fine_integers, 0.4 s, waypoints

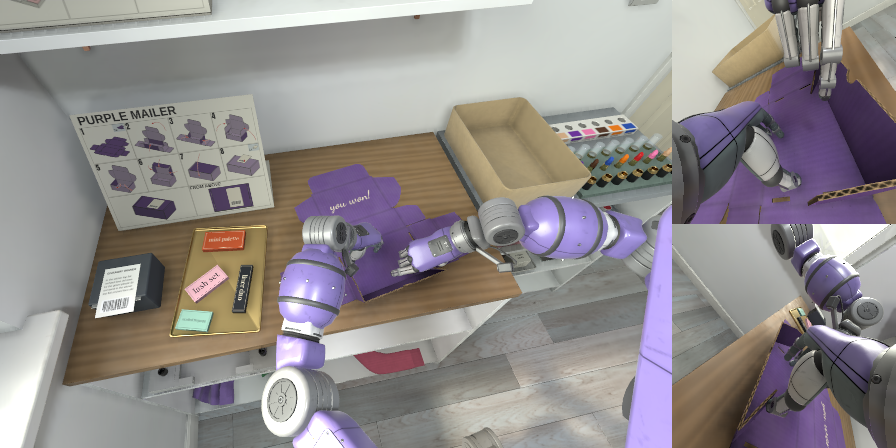R 527 -23 870, 31 9 -95, 3 99 11, 46, tips 15 6 125, 15 90 126, 6 44 74, -10 41 66. L 617 50 817, 1 0 -100, -26 97 0, 42, tips 15 -9 125, 15 -88 126, 6 -44 70, -10 -41 62. Base. Camera 269 273 1548, 53 -22 -82, -39 -92 0
52652,-2270,86990,723,28231,1413,4596,1481,610,12456,1523,9043,12564,643,4369,7383,-1002,4066,6639,61700,4984,81731,-4108,31082,-59,4214,1490,-865,12453,1500,-8785,12592,610,-4373,6951,-1026,-4120,6196,0,0,0

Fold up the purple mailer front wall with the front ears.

51510,-3690,90468,2108,28566,1174,4889,1553,354,12454,1526,9061,12563,645,4370,7393,-1000,4066,6649,61650,5132,80972,-4113,31105,-119,4571,1491,-607,12469,1499,-8876,12587,610,-4372,6960,-1026,-4059,6197,11,-1,1
